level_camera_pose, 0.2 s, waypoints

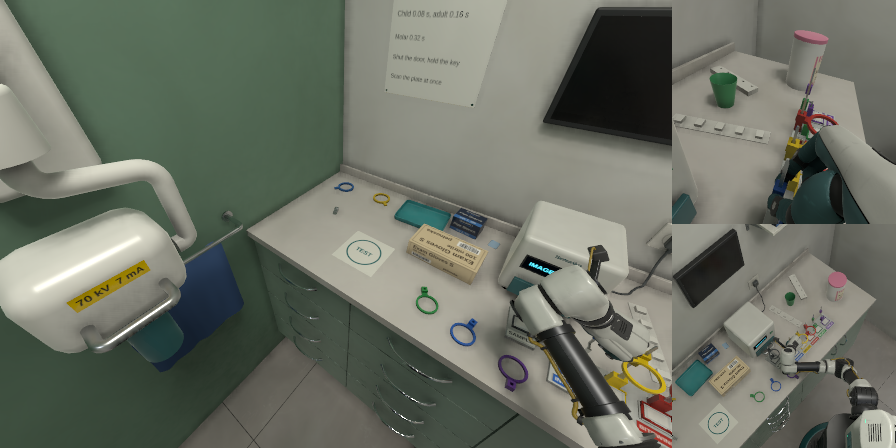R 566 549 292, 33 89 31, 76 -6 -64, 2, tips 16 35 124, 16 58 126, 7 45 63, -10 43 56, -22 42 51. Base. Camera 669, 0 64 77, 100 0 0
R641637323533589531576494436002t500500500i500500500m500500500r500500500l500500500 B500500500

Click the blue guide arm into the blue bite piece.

R641638323536589530576491436001t501510497i502488496l501500500
